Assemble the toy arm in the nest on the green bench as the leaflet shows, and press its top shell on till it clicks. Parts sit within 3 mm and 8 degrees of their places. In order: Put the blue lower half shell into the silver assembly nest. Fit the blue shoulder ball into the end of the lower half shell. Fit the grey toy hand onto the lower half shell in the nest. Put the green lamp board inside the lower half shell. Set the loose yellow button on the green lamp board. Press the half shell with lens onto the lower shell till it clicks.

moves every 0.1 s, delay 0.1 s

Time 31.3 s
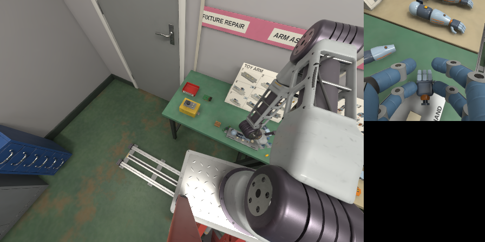C565 R630687303572568489489496401019t518482646i518517647m482519647r482482647e595552331

R483503507502523501500m500494498
R486506506502516501500
R489508504501510501500
R495507502501505500500m500494498r500506498
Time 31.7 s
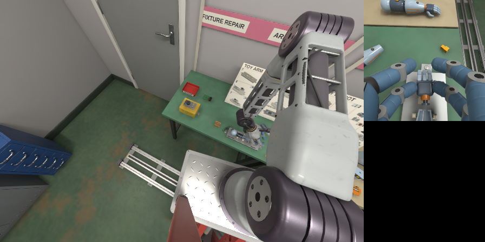C565 R623688305565570469458499409019t518482646i518517647m482519647r482482647e586550335

R498503501500502500500
hold
R500500500m500493498
hold
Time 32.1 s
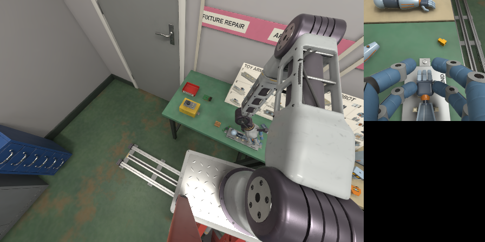C565 R621690305563570467454500411019t518482646i518517647m482519647r482482647e585552335

hold
hold
R500500499r500507498
hold
hold
Rm500492498
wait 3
